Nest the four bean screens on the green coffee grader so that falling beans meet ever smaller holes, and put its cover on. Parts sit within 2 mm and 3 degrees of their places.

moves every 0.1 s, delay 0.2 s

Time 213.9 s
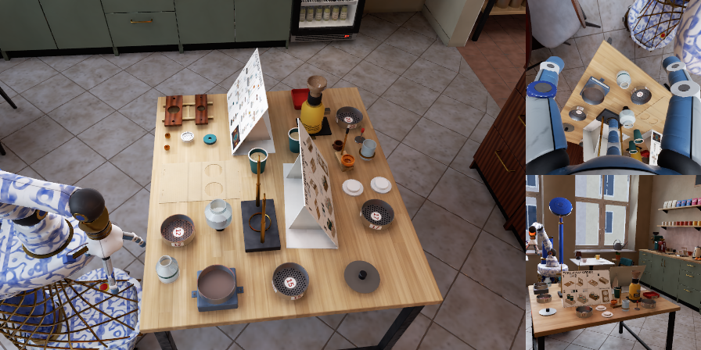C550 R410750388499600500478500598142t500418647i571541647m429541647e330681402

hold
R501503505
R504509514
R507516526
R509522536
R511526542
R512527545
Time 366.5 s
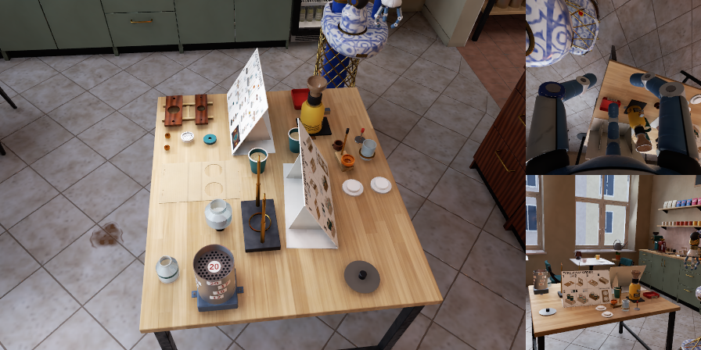C550 R647747696500600500488500401056t500464647i531518646m469518646e628674774

B502540443
B502542439
B502545435
B503547431
B504550428
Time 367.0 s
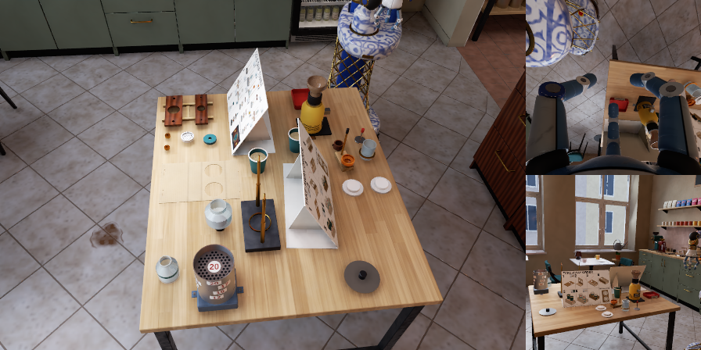C550 R647747693500600500468500405056t500464647i531518646m469518646e645674773

B504552425
B504553422
B504554421
B504555420
B504556419
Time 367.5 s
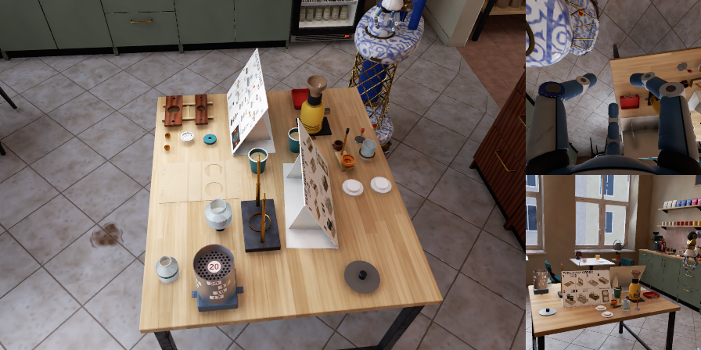C550 R646747689500600500443500418056t500464647i531518646m469518646e666674766

B504556418
B504556418
B504556419
B504556420
B504554421
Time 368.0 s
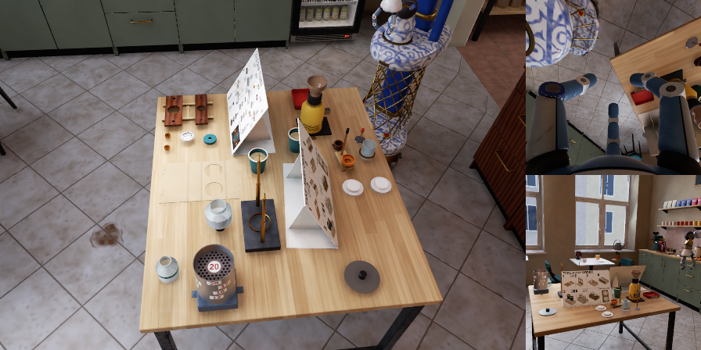C550 R644747684500600500422500438056t500464647i531518646m469518646e686674753

B504553423
B503551426
B503549428
B503547432
B503545436
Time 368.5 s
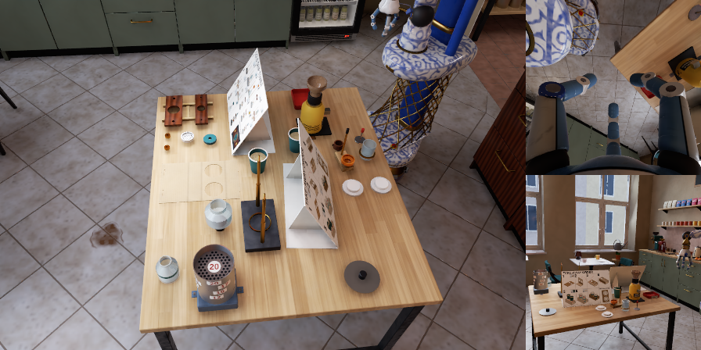C550 R641747681500600500407500462056t500464647i531518646m469518646e700674735

B502542440
B502538444
B502535448
B501532453
B501528459
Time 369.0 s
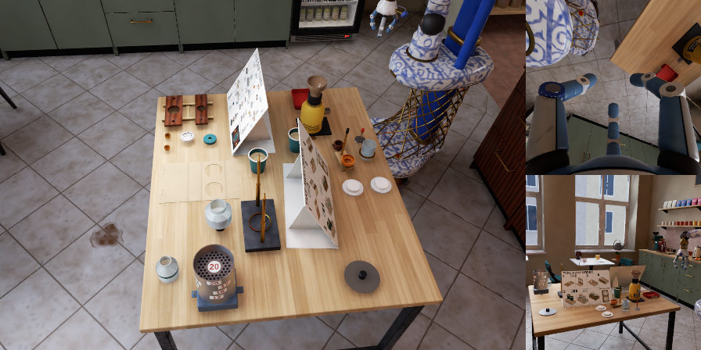C550 R638747679500600500401500484056t500464647i531518646m469518646e708674719

B501524465
B501520471
B500516477
B500512483
B500508489
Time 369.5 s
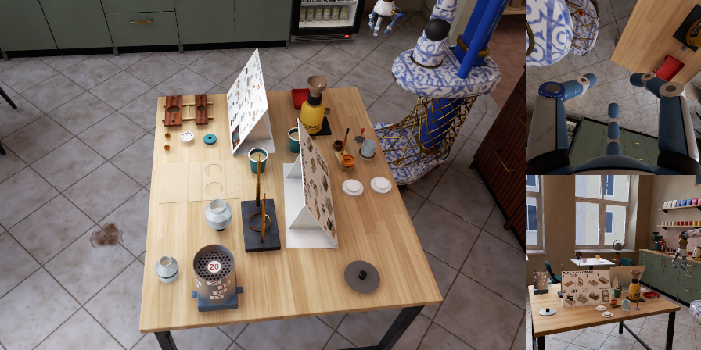C550 R636747678500600500400500497056t500464647i531518646m469518646e710674710

hold
hold
hold
B500501500
B500503500
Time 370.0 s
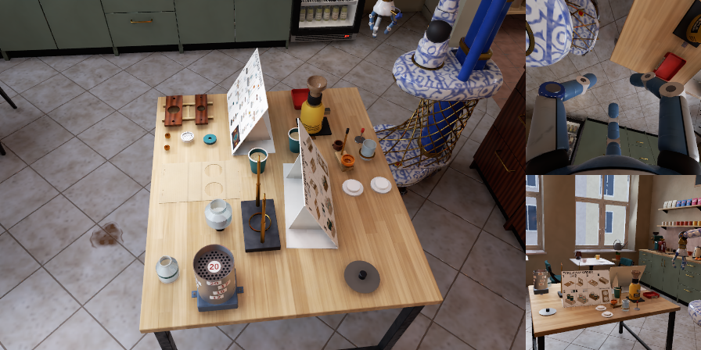C550 R636747678500600500400500500056t500464647i531518646m469518646e711674708

B500506500
B501509500
B501512500
B501516501
B501519501
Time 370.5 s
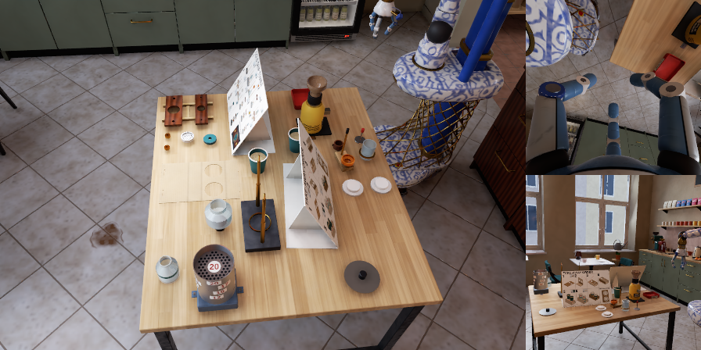C550 R636747675500600500400500500056t500464647i531518646m469518646e711674704

B501523501
B501526501
B501529501
B501532500
B502535500
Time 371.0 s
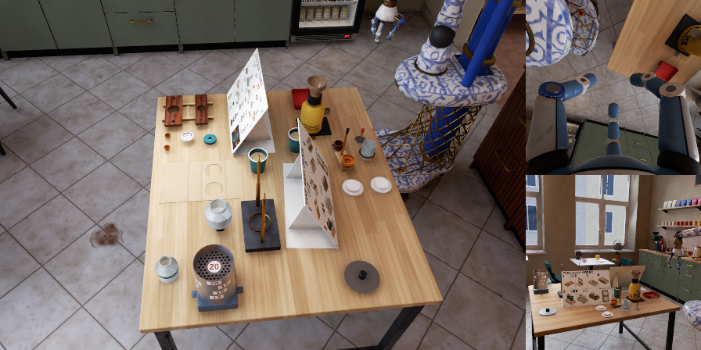C550 R637747663500600500400500500056t500464647i531518646m469518646e712674692

B502537501
B502540502
B502542501
B502545501
B502547501
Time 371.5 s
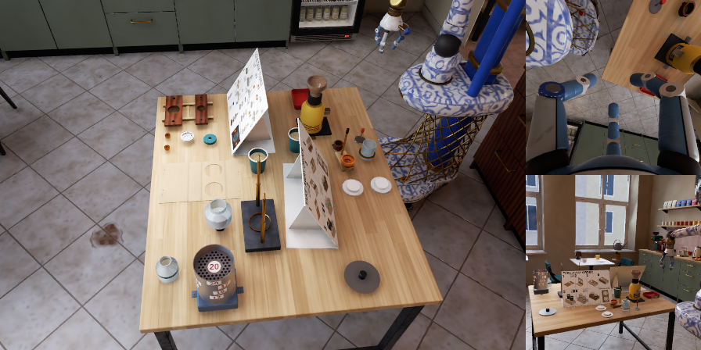C550 R638747644500600500400500499056t500464647i531518646m469518646e713674672

B502549501
B503551502
B503553502
B502554501
B502555501
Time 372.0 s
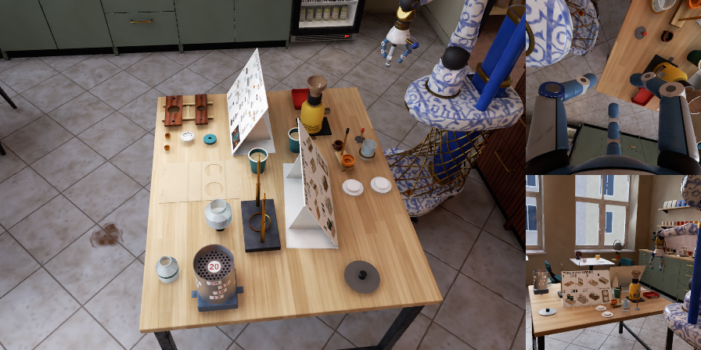C550 R640747618500600500400500499056t500464647i531518646m469518646e715674645

B503556502
B503558502
B503559501
B503559501
B503558502
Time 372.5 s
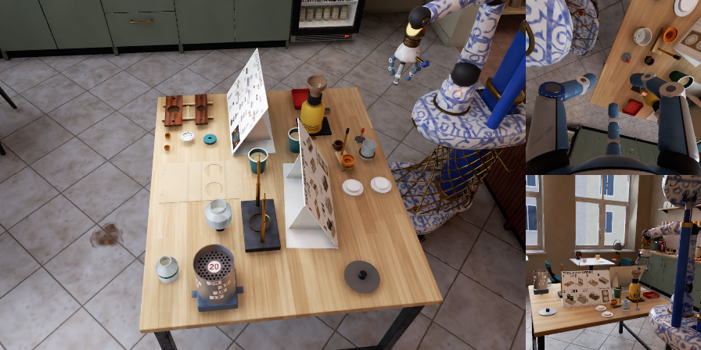C550 R642747587500600500400500498056t500464647i531518646m469518646e717674615

B503559502
B502559502
B502559501
B503558501
B503558502
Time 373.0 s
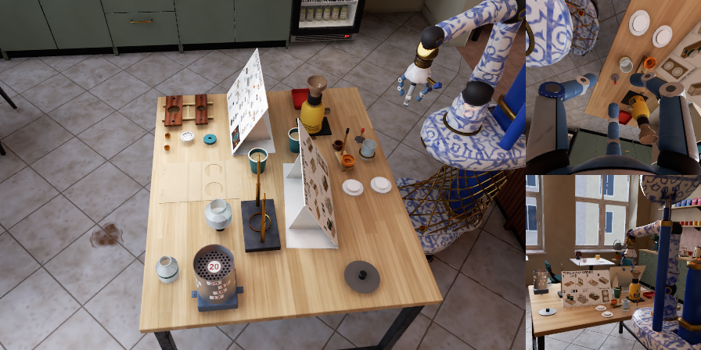C550 R645747556500600500400500498056t500464647i531518646m469518646e720674584

B503557502
B503556501
B503555501
B502553502
B502551502
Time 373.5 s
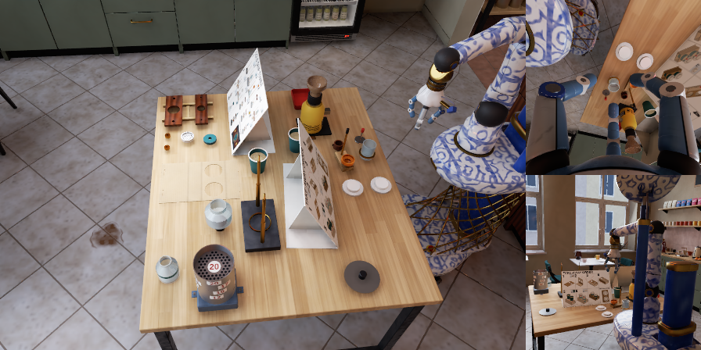C550 R648747526500600500400500497056t500464647i531518646m469518646e723674555

B502550501
B502548501
B502546501
B502543501
B502541501
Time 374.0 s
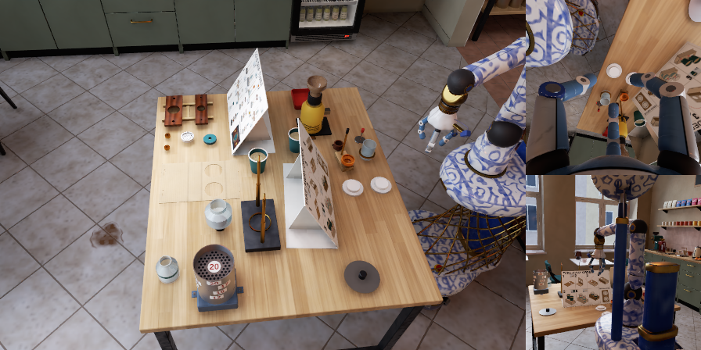C550 R651747498500600501400500497056t500464647i531518646m469518646e725674529

B502539501
B502536501
B502533501
B502530501
B501527501
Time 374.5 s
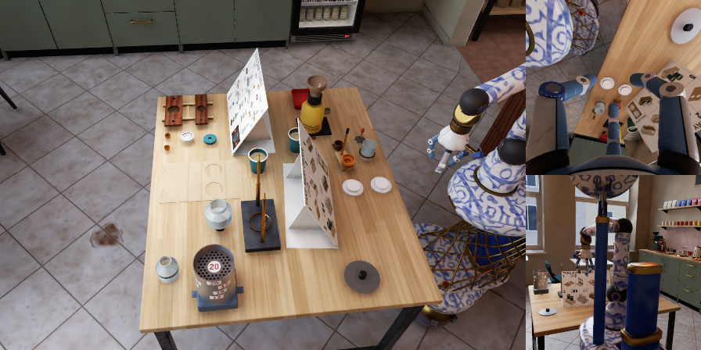C550 R653747478500600501400500496056t500464647i531518646m469518646e727674509

B501524501
B501521500
B501518500
B500514500
B500511501
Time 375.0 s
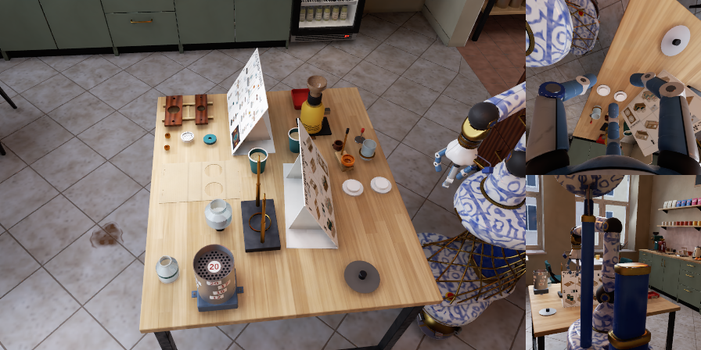C550 R654747465500600501400500496056t500464647i531518646m469518646e728674497

B501507501
B501504500
hold
hold
hold
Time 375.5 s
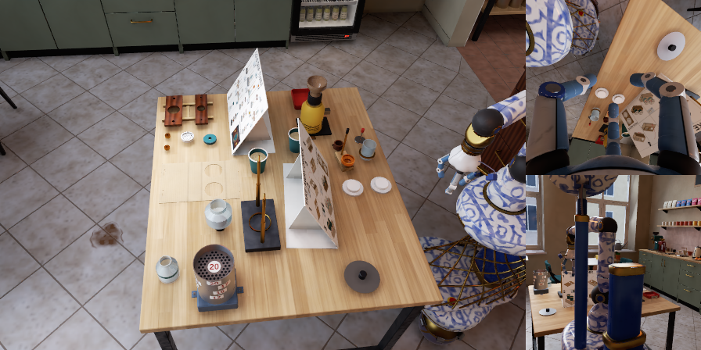C550 R655747460500600500400500496056t500464647i531518646m469518646e729674493

hold
R493507495500503500500
R484515490500506500500
R474524483500510500500
R468529479500512500500
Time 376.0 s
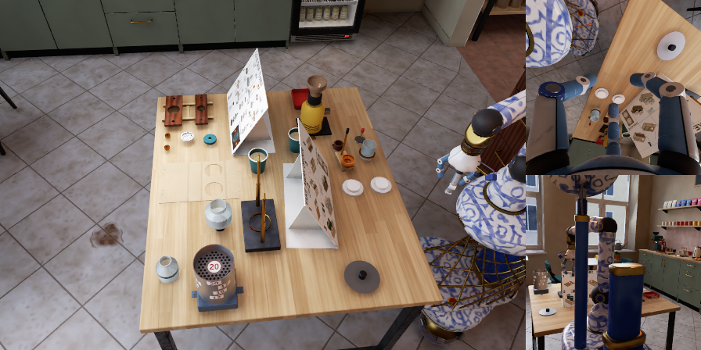C550 R653749459500600500400500499056t500464647i531518646m469518646e726674488

R465533476500514500500
R463535475499514501500
R462535475499514501500
R462535475499514501500
R462535475499515501500
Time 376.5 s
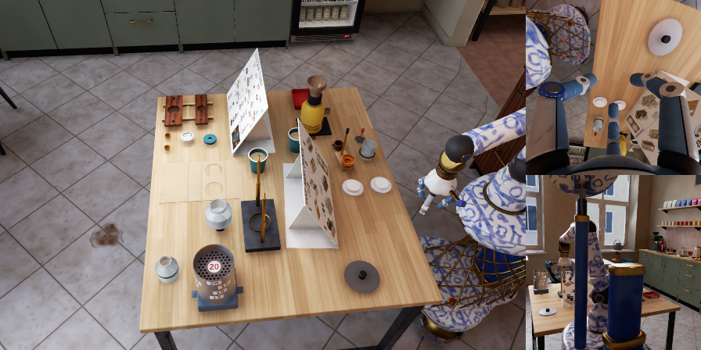C550 R636765447501600501402501522056t500464647i531518646m469518646e709681463

R463535475499515502500
R463535475499514502500
R463535475499514501500
R463536475499515501500
R464537476499514501500
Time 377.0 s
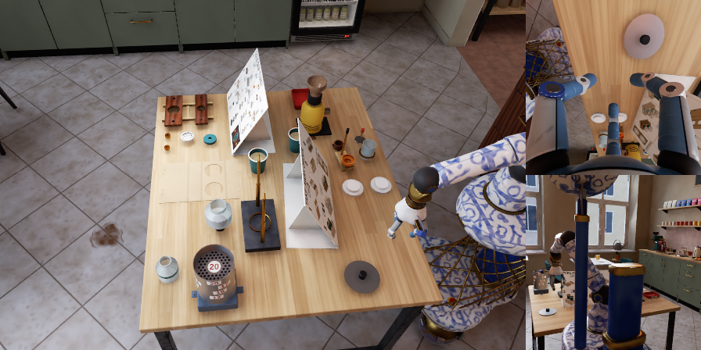C550 R616784435501600501411500546056t500464647i531518646m469518646e690698447

R468539478499514501500
R473539482499513501500
R482534488499511502500e485531490
R492526494499508502500
R498514498
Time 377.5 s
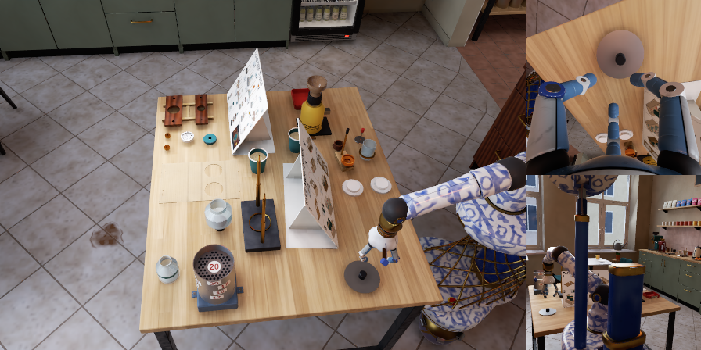C550 R600804424502600501426501567056t500464647i531518646m469518646e675719440

hold
hold
hold
hold
R499508500499500500500
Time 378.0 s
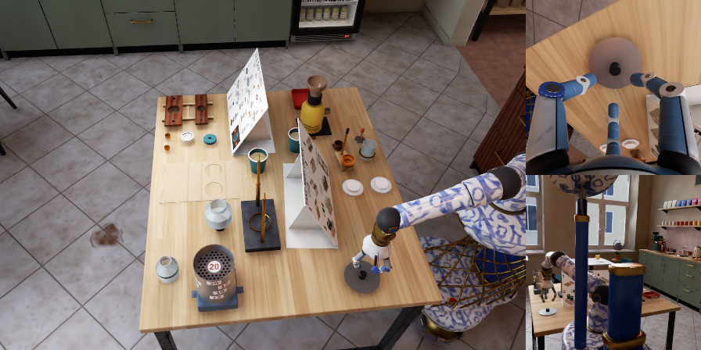C550 R598809423500600500429500570056t500464647i531518646m469518646e674721439

R498517500
R498526500
R498530500
R499530500
R500526500
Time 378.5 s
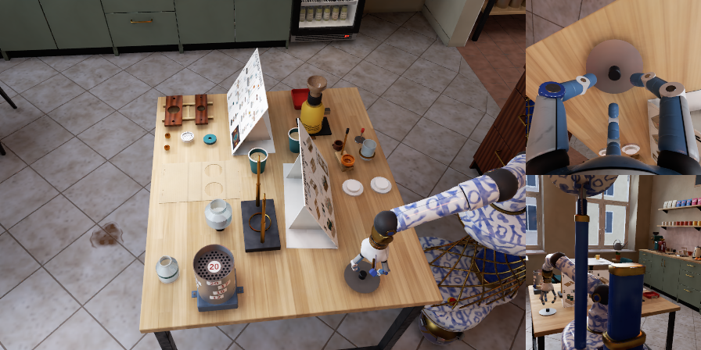C550 R598817423500600500429501571056t500464647i531518646m469518646e672726438

R500520500
R500515500
R500508500
hold
hold
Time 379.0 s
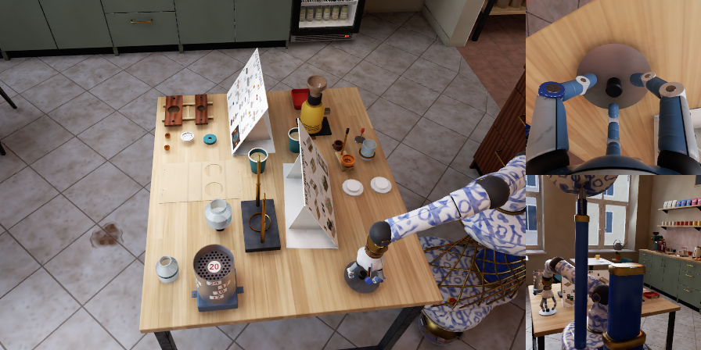C550 R598829423500600500429500570056t500464647i531518646m469518646e670731438

Rt500503500i498499500m502499500
Rt500508500i493496500m507496500
Rt500512500i490494500m510494500
Rt500512500i490494500m510494500
Rt500512500i490494500m510494500
Rt500501500i498499500m502498500
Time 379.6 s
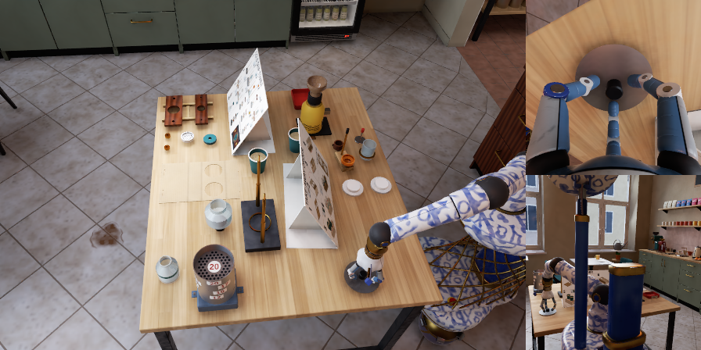C550 R598829423500600499429500570039t500473647i524514647m476514646e670731438

Rt500507497i490495496m509495496
Rt500502500i498499500m502499500
Rt500504501i501501501m503498501
Rt500504498i493496497m506497497
Rt500514492i481489488m519489488
Rt500515491i478488487m520488487
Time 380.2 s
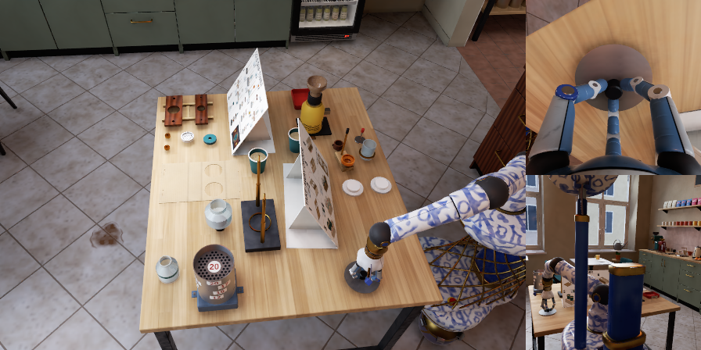C550 R598828423500600499429500570024t500481647i518510647m483510647e670731438

Rt500513493i482490489m517490489
Rt500514492i480489488m519489488
Rt500515492i479488487m520489487
Rt500516492m521489487
Ri478488487
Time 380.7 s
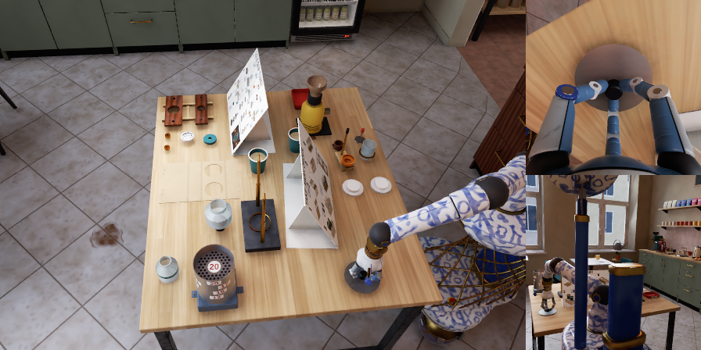C550 R598829423500600500429500570020t500483645i516509645m484509645e670731438

Rt500517491i478487486m522488486
Ri477487486
Ri477487485m523488485
Rt500518490i476487484
Rm524487484
Rt500519490i475486484m525487484
Ri475486483m525486483
Rt500520489i474485482m526486482
R501494500
R501485500t500521488i473485481m527485481
R501473501
R502461503
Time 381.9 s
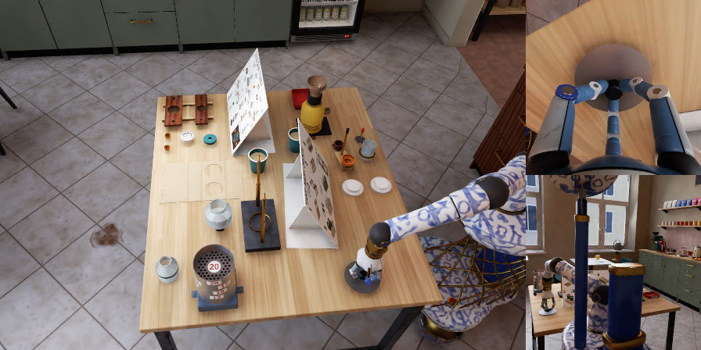C550 R598827423500600499429500571019t500483645i516509645m484509645e671730438

R506453508
R511450515e518466505
R516452522
R521456528
R524461534
